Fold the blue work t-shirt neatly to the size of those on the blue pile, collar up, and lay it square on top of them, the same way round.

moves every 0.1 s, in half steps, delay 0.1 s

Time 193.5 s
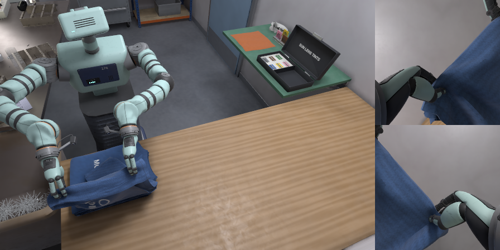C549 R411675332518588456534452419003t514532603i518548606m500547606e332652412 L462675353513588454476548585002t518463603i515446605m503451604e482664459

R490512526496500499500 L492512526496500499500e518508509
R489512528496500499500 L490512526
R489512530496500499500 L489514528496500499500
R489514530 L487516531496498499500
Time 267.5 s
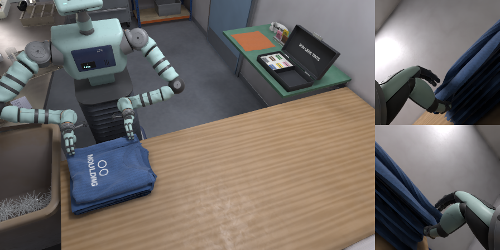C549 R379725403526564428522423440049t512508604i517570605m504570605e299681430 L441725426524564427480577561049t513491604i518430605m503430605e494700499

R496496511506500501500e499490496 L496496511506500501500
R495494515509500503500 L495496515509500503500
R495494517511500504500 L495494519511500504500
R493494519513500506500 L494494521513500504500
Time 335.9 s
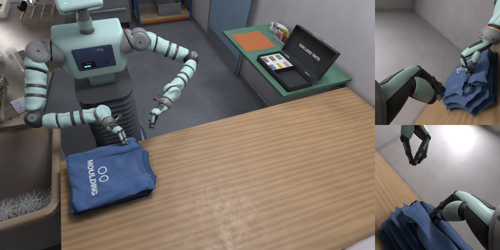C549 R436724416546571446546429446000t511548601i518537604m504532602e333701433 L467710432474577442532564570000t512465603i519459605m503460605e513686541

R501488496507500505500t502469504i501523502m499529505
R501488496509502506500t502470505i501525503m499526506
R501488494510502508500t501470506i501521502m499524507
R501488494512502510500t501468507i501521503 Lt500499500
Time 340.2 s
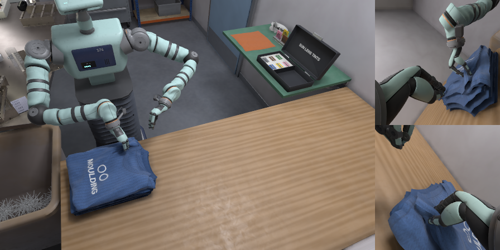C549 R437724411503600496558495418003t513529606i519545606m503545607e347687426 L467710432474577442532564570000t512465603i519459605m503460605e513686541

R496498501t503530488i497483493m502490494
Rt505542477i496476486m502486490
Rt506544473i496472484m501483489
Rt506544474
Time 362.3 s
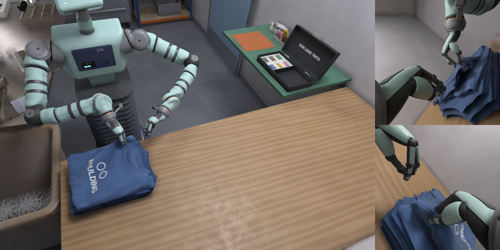C549 R436716413515596478555473421001t513530606i518544606m504545607e343689427 L463715424468573440534568565000t512458602i521460604m503458606e514684530

R499514504
R500514502498500500500
R500512500
R500510498
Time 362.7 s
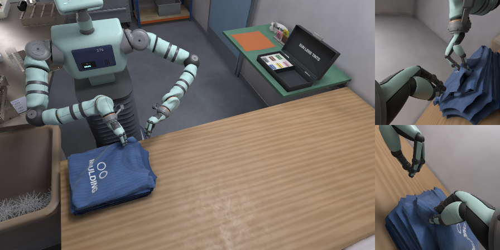C549 R436720414515596477554472421001t513530606i518544606m504545607e343691428 L463715424468573440534568565000t512458602i521460604m503458606e514684530

R500508498
hold
hold
hold
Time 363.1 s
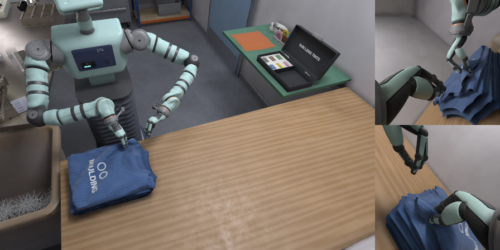C549 R436722413515596477554472421001t513530606i518544606m504545607e343692428 L463715424468573440534568565000t512458602i521460604m503458606e514684530

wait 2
R498498502502500500500t505541477i497475486m500484491 Lt497506501i500499500m499499500
Rt502521492i499494497m499502498 Lt497520504i501485503m498486503
R498496500502500500500t500482501i500527502m499529501 Lt496541504i502465504m497465504
R498496500502500502500t500460498i500544499m499539499 L496496503t496547501i502457501m498456501
R496496501502500502500t501453496i500544496m500537498 Lt501537497i501464497m501468499
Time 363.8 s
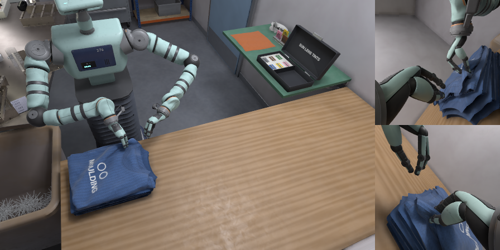C549 R437722413515596478554473420005t512532605i518548607m503551607e343692428 L463715424468573440534568565016t509475606i523447607m501446609e514684530

R496496503502500502500t500468495i500526495m500521497 L498496502500498498500i498480496m503482497
R498498502502500502500t500488497i500508498m500511498 L498494502t503509498i496491497m503491497
R498496502502500502500m500504499 Lt502503499m502495498
R496496501502500502500 L496494503t502501500
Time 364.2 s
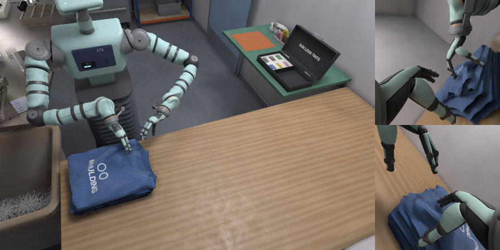C549 R436723414514597480555476420081t513489603i518588604m503587606e344692428 L463715424469573439534568565081t510510603i522412605m502412607e514686531

R496496501502500502500 L498494502502498500500i498500500
R496498503502500502500e501490496 L498494502
R498498502502500502500 L496492503i499500500e494512503
R496496503502500502500 L496490503502498498500t501500500m500501499e492516503
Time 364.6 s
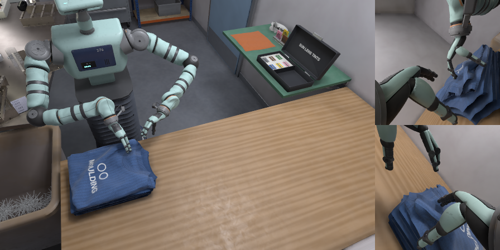C549 R436722414513598482555478420081t513489603i518589604m503589605e344691427 L463714424470574440533567566081t511511603i519411604m503410606e513687532

R496494503502500502500 L498490502t501499500i499500500e492516503
R496492503502502502500 L498488500504496497500e492516501
R494490503502502502500 L498488502504494497500e490520502
R494488503504502501500 L498486502504494497500e488522502
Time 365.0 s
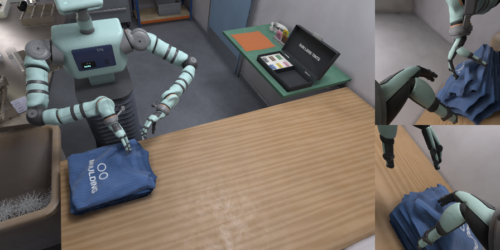C549 R436722414511598484555480419081t513489603i518589604m503589605e344690427 L463713424472575441533566568081t512510603i518411604m503411605e511690533

R494486501 L498484500506494499500e488522500
R492482499502502502500 L498482500508492497500e487522496
R489478498502502502500 L496478501508490497500e486522492
R485472497502504502500 L496476499509488496500e486520488
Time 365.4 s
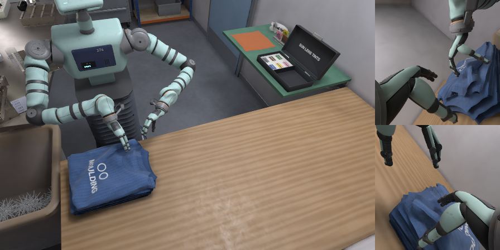C549 R435719414510599486554483418081t513489603i518589604m503589605e344689427 L464710424476579443530562572081t512510603i518411604m503411605e509695533

R481464495502504502500 L496474499511488496500e489516482
R479460494502504502500 L496470499511486496500
R476458492502504502500 L493470497513484496500
R476458490504504501500 L493470495513484496500
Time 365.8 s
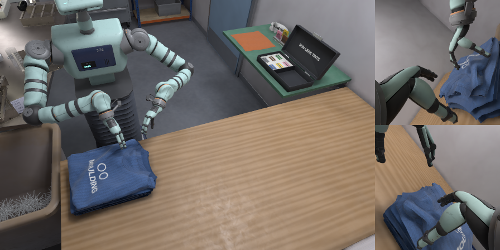C549 R431713413508599488552485416081t513489603i518589604m503589605e343686425 L464706424484584448525555580081t512510603i518411604m503411605e506699530

R472460489505504503500 L493470497513484496500
R467460488503504504500 L491470496515484495500
R461462485503506504500 L489470494518482497500
R454464480505506503500 L484470493518480499500
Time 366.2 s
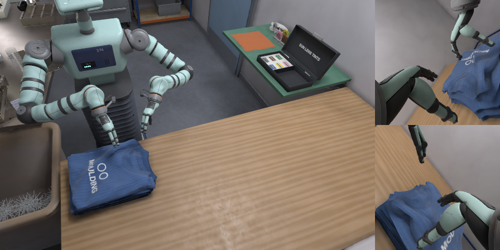C549 R426704410506599490550488414081t513489603i518589604m503589605e339682422 L463700423492589456516545588081t512510603i518411604m503411605e506697522

R447462477506506501500 L480470489518480499500
R442464474506506501500 L477470488518480499500
R442466474505506503500 L477472488518480499500
R443470476505508503500 L478474490518480499500
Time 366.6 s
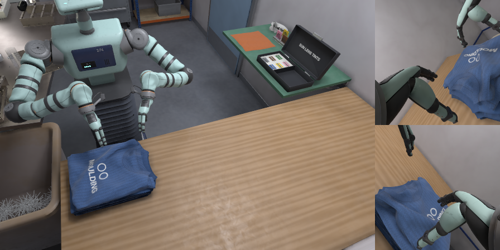C549 R415697405504600494546493411081t513489603i518589604m503589605e330676421 L460694421498595468502532595081t512510603i518411604m503411605e505692508

R447472477505506503500 L480476489516482499500
R451476478503506504500 L482480489514484499500
R456480481502506502500 L482484491513484502500
R458484483502504502500 L482486493511486502500
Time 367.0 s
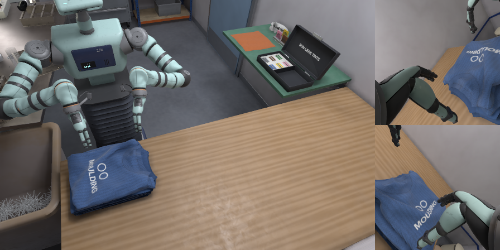C549 R403691400502600497542496409081t513489603i518589604m503589605e321671420 L455690418503598480489520597081t512510603i518411604m503411605e501685495

R460486483502504502500 L482486493511488502500
R465486484 L482488493511488502500
R467486486500504500500 L482490493509490503500
R469488487502504502500 L484490493508490501500
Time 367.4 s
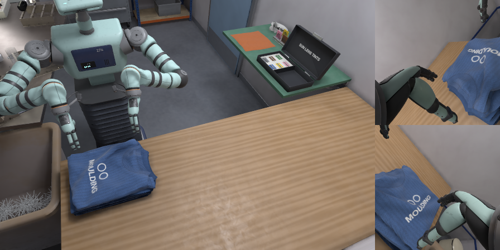C549 R394689395501600498539498408081t513489603i518589604m503589605e314669421 L452688417502599489478512597081t512510603i518411604m503411605e497680487

R470490489 L485488495508490501500e479486473
R472490491500502500500 L485490495506492501500e480490477
R474492490500504500500 L485494495506492501500
R478494490 L487494496505492503500
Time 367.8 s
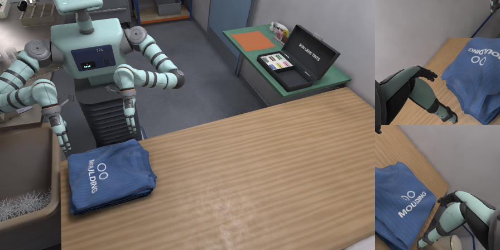C549 R388687392501600499537499407081t513489603i518589604m503589605e308667423 L448686415502600495471506596081t512510603i518411604m503411605e494676481

R478494492 L489494496505494503500
R481494493500502502500 L489496496504494501500
R483494495 L491496497504494501500
R489496498 L494496501
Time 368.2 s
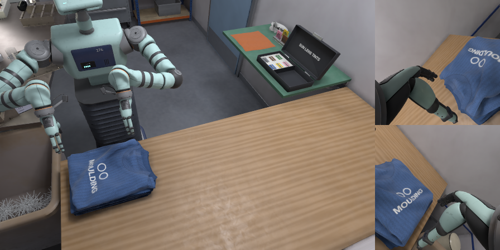C549 R383686390500600500535500406081t513489603i518589604m503589605e304666424 L446686413501600499466501594081t512510603i518411604m503411605e491673478

hold
hold
hold
hold
hold
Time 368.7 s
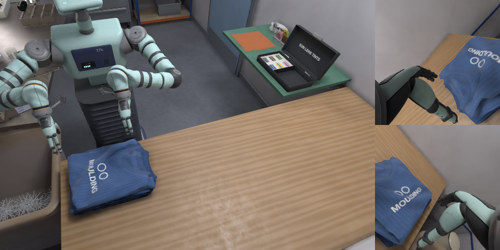C549 R382686389500600500535500406081t513489603i518589604m503589605e303666424 L445686413500600500465500594081t512510603i518411604m503411605e491672477

R503496504 L503498504
R505496503
hold
L501496504
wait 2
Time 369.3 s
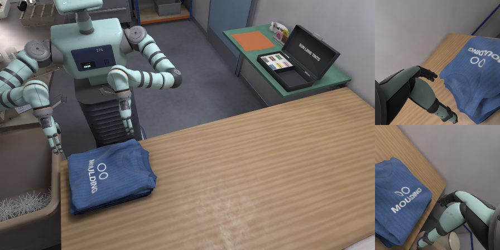C549 R382686389500600500535500406081t513489603i518589604m503589605e304666424 L445686413500600500465500594081t512510603i518411604m503411605e491672477

hold
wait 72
R511502496502498500500 L500502490500502500500
R522508488502494500500e529520493 L498508478502506502500
R529510483502494502500e535524492 L499510472502508502500
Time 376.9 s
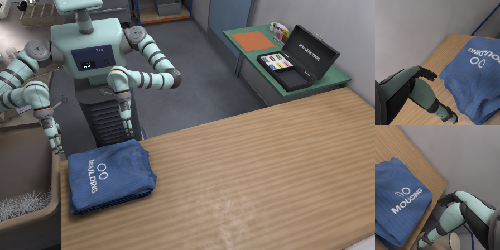C549 R384687389500600501536501407081t513489603i518589604m503589605e305666424 L445687411500600501466500594081t512510603i518411604m503411605e490673477

R531512480502492502500e537518491 L498512468502508502500
R533514480502492502500 L498514466502508502500
R535516479502492502500 L498516464502508500500
R537518479502490502500 L498516464502510500500
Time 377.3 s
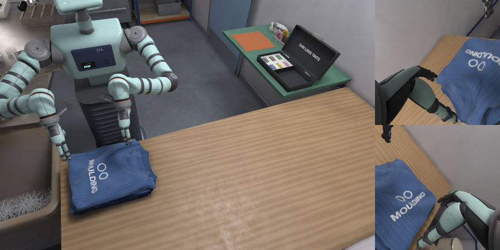C549 R391691383498600503541504409081t513489603i518589604m503589605e312670422 L445690404499600504472496596081t512510603i518411604m503411605e486676475

R539520477502490502500 L498518464502510502500
R539520477504490501500 L499522462502510502500
R537522477502490502500 L502524463502510502500
R537524477502490502500 L500524465502510502500
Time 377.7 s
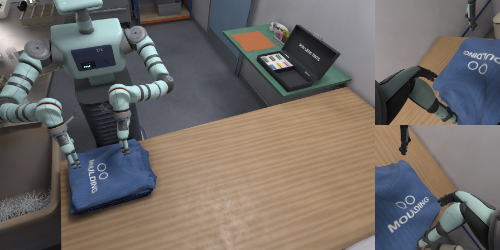C549 R399696378496600507548508413081t513489603i518589604m503589605e322673421 L444696395499600507480493598081t512510603i518411604m503411605e481677472

R537526479502490502500 L502526467502510502500
R533528482502490500500 L505528471502510502500
R529528483502490500500 L506528475502510500500
R530530484502490502500 L506530477502510500500
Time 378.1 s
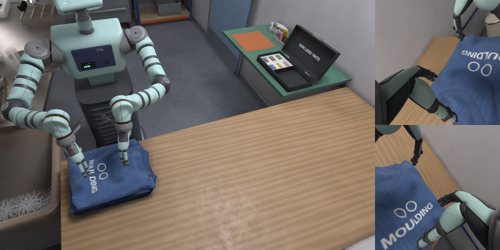C549 R407702373495599509555510417081t513489603i518589604m503589605e331675420 L445702387498600510487490599081t512510603i518411604m503411605e477677470

R528532487500490502500 L508532478502510500500
R526532487500490502500 L509534480502510500500
R525534489500490502500 L507534482502510502500
R521532492500492502500 L505532485502508502500
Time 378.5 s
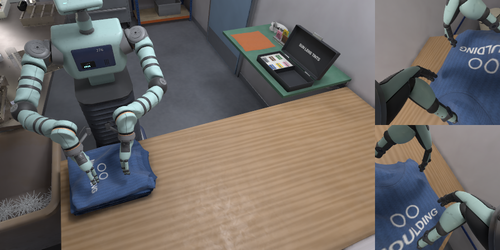C549 R413710369492599510561513422081t513489603i518589604m503589605e339677421 L447710382499599512495488599081t512510603i518411604m503411605e473677468

R515528493500494500500 L504530489502506500500
R509522496 L501524496
R506518501500498500500 L500518500
R503514504 L500514502
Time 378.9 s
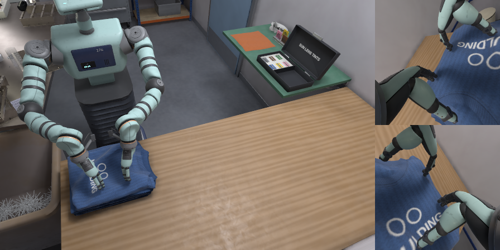C549 R416717367491599511564514425081t513489603i518589604m503589605e344678422 L447717379500599514499486599081t512510603i518411604m503411605e470678467

R501512504 L501512504
R500510502 L501510504
R500508502 L500508502
R501504504 L500506502500502500500
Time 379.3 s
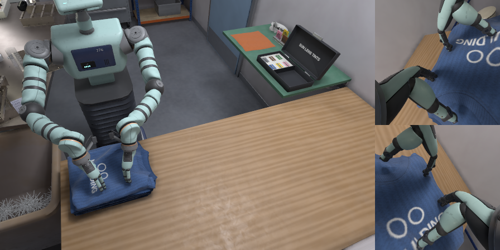C549 R416720367491599511564514425081t513489603i518589604m503589605e345680423 L448720379500599514499486599081t512510603i518411604m503411605e469679467

R501502504 L498502502
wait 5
R498496502
hold
hold
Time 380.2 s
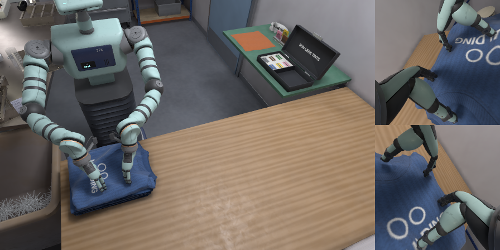C549 R417721367491599510564514425081t513489603i518589604m503589605e345680423 L448722379500599514500486599081t512510603i518411604m503411605e469680467

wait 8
L501498504
R498498502
L501498504
R498498502 L500500502
R498498500 L500500502
R498498500500502500500 L500500502
R500498500 L502498502500498500500
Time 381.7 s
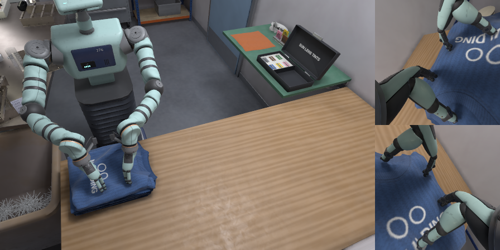C549 R416722367491599511564514425081t513489603i518589604m503589605e345680423 L448722379500599514500486599081t512510603i518411604m503411605e468680467

R500498500 L502498500
R500498500 L504498497
R502498498 L504498497m501499500
R503498495 L504496497
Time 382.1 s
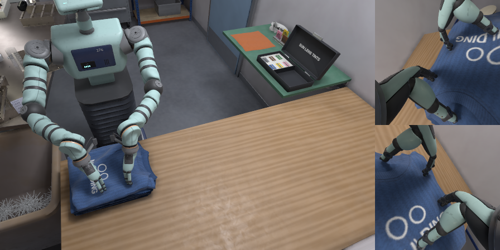C549 R416722367491599511564514424081t513489603i518589604m503589605e345680423 L449723378500599514499486599081t512510603i518411604m503411605e468679467

R503496495 L506496497
R502496498 L505498495
R504498497 L505498495
R504498497 L504496497
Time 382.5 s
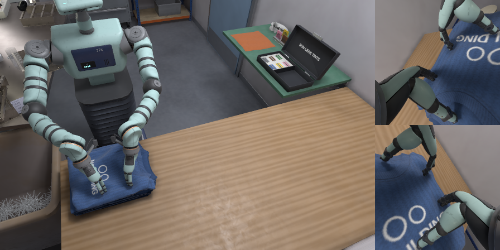C549 R417722365491599511564514424081t513489603i518589604m503589605e347679423 L450723376500599514499486599081t512510603i518411604m504410605e466678466

R504496497 L504496497m499500500
L504496497
R500496502
R500496502
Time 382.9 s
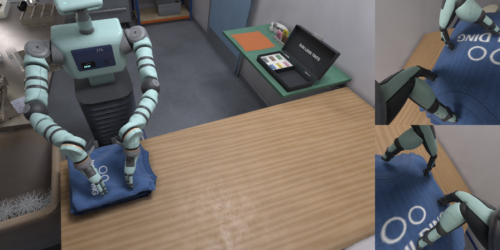C549 R418722364491599511564514424081t513489603i518589604m503589605e349679423 L451723375500599514499486599081t512510603i518411604m504410605e465676464

hold
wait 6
Ri499501499
hold
hold
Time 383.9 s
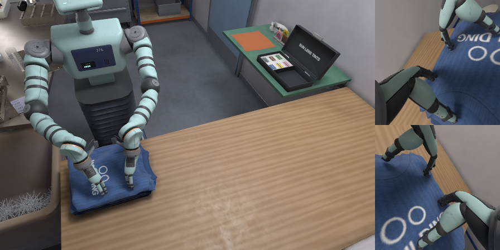C549 R418722364491599511564514424081t513489603i518589604m503589605e349678423 L451723375500599514499486599081t512510603i518411604m503410605e465676464

R499492504 L499490504
R499486504i501500501 L499484504
R500480502500498500500 L499480504
R500478502 L499478504500502498500
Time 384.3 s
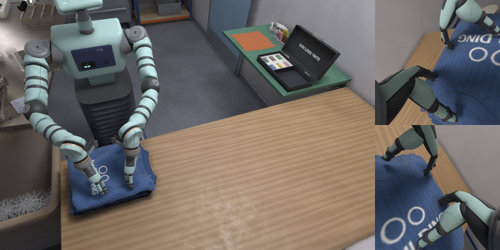C549 R418721364491599511564514424081t513489603i517590603m503589605e349678423 L451721375500599514499486599081t512510603i518411604m503410605e465676464

R499474504 L499474504
R499472504 L499472504
R499470504 L499470506
R495466507 L499466508498498500500
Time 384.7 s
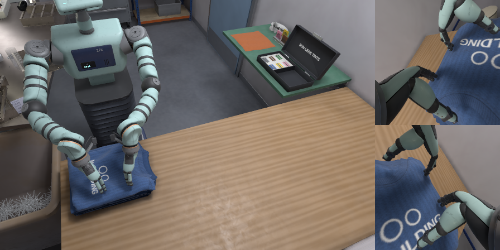C549 R418716364491599511564514425081t513489603i518589604m503589605e349676422 L451717375501599514499486599081t512510603i518411604m503410605e466674464

R490460510500504500500 L499460514498496500500
R480456514498506498500 L498454523498494500500
R471452519498508498500 L498452533496492501500
R463450523498510498500 L499448539496490501500
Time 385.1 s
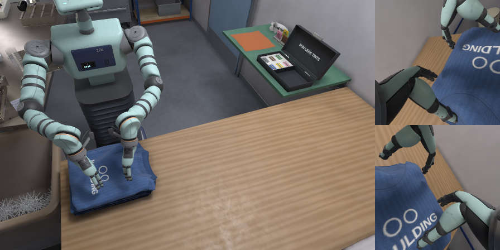C549 R416709365492599510563513423081t513489603i518589604m503589605e345674421 L450709377500599513497487599081t512510603i518411604m503410605e469674465

R460448525495512497500 L498448545496490501500
R456450528495512497500 L498450547496488499500
R457454530497512496500 L497452549496488499500
R459458530498512498500 L496456547496488501500
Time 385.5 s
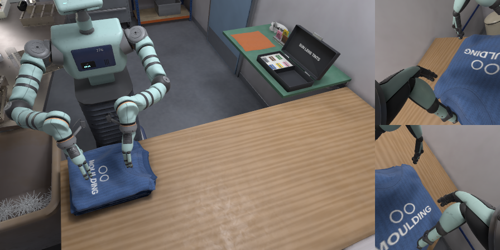C549 R407698370495600507556509418081t513489603i518589604m503589605e333673420 L450698386500600508489492599081t512510603i518411604m503410605e477676469

R459462530498512498500 L496460547496488501500
R459464532498510498500 L496464547498490498500
R459466532498510498500 L494468548498490498500
R459468534498510498500 L494470548498490500500
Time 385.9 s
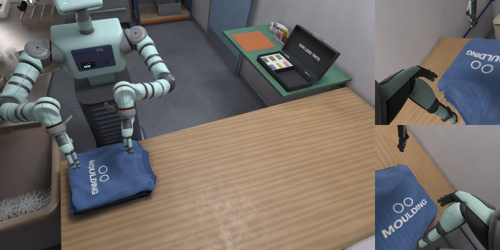C549 R399690376497600504549505413081t513489603i518589604m503589605e323671420 L449690396500600504480496598081t512510603i518411604m503410605e483676473

R462472535498510498500 L494472548498490500500
R462474535498508500500 L494474546498492498500
R463476533500508500500 L494478546498492500500
R465478533500508500500 L494480544500492500500
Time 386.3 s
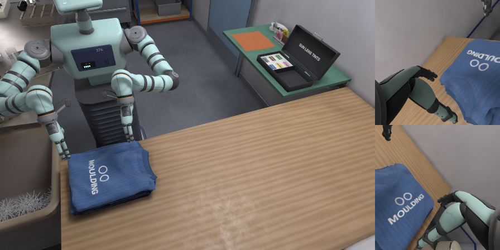C549 R390684383499600502543502410081t513489603i518589604m503589605e313667421 L448684405500600502473499596081t512510603i518411604m503410605e488674475

R467482530498508500500 L495482540500492500500
R471484530498506498500 L495484538500492500500
R474486527500506500500 L494486536498494498500
R478488522500506500500 L495488531498496498500
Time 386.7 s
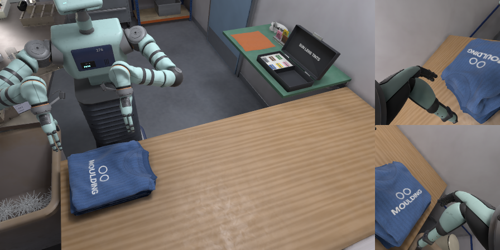C549 R383681390500600500537500407081t513489603i518589604m503589605e305663423 L447681414500600500467500594081t512510603i518411604m503410605e492669477

R486492515 L499492518
hold
hold
hold
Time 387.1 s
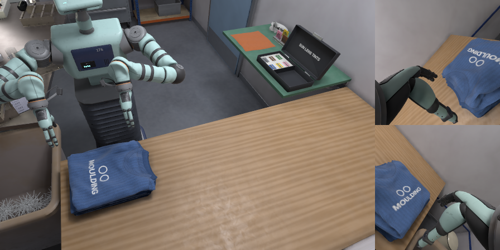C549 R379680393500600500535500406081t513489603i518589604m503589605e301661425 L446680418501600499465501594081t512510603i518411604m503410605e494667479

hold
hold
hold
hold
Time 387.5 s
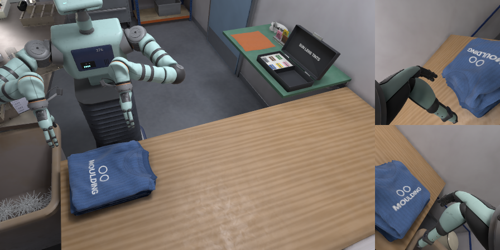C549 R379680393500600500535500406081t513489603i518589604m503589605e302661425 L446680418501600499466501594081t512510603i518411604m503410605e494667478

hold
hold
hold
hold
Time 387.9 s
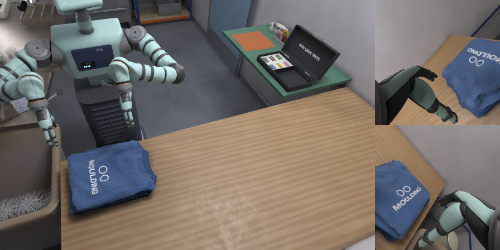C549 R379680393500600500535500406081t513489603i518589604m503589605e302661425 L446680418501600499466501594081t512510603i518411604m503410605e494667478

hold
